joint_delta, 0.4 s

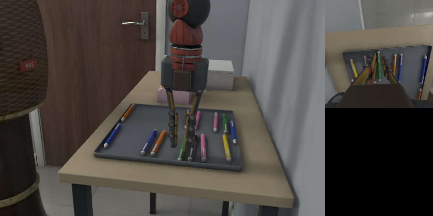R joints 6 56 21 71 0 32 72, 696 -68 52, -1 0 -100, -98 -21 1, 17. Torso joints 420. Base. Camera 893 -656 347, -36 87 -34, 92 39 2

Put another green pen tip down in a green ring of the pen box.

R502520504488500485498500 B500500500
